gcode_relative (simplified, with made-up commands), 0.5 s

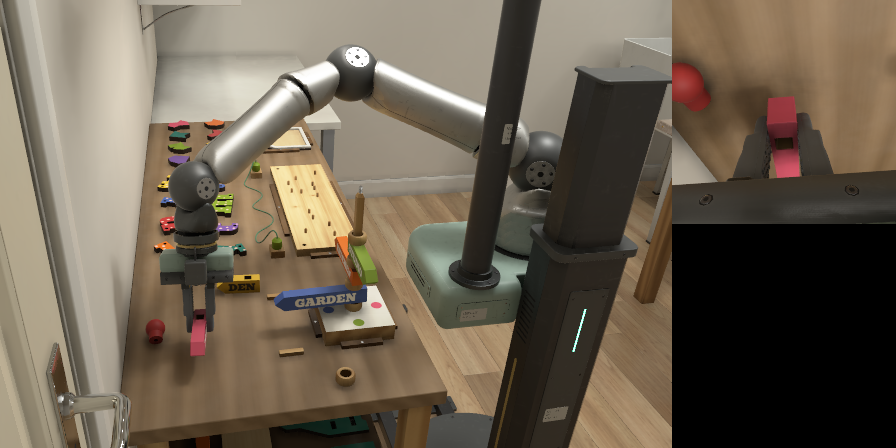R -79 623 47, -30 2 -95, -9 -100 1, 20. Base. Camera -915 607 679, 86 -21 -48, -21 -98 4

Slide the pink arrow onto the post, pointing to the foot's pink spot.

G91 G1 X0.2 Y-8.1 Z93.0 A0.4 B0.1 C15.2 S0.0
